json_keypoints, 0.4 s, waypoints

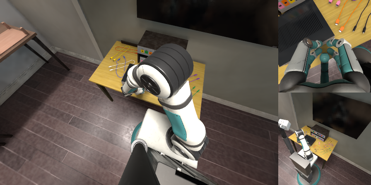R 370 330 904, 61 -21 -77, -79 -22 -57, 23, tips 0 -22 147, 22 -7 147, 9 13 147, 12 -17 93, -16 -5 147. Base. Camera -3 212 1637, 39 16 -91, 37 -93 0
{"arm": {"points": [297.2, 354.7, 996.3, 387.4, 334.7, 916.7, 353.2, 325.1, 892.1], "thumb": [0.0, -22.3, 146.8], "index": [21.8, -7.3, 146.7], "middle": [9.3, 12.9, 146.9], "ring": [12.1, -16.7, 93.3], "little": [-15.5, -4.9, 146.9]}, "base": [0.0, 0.0, 0.000]}

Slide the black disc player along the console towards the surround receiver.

{"arm": {"points": [254.6, 410.1, 906.4, 352.6, 425.5, 835.4, 328.1, 399.4, 809.6], "thumb": [0.0, -22.7, 146.1], "index": [21.9, -6.7, 146.5], "middle": [9.2, 12.9, 146.9], "ring": [12.0, -16.7, 93.6], "little": [-15.4, -4.8, 147.0]}, "base": [0.0, 0.1, 0.000]}
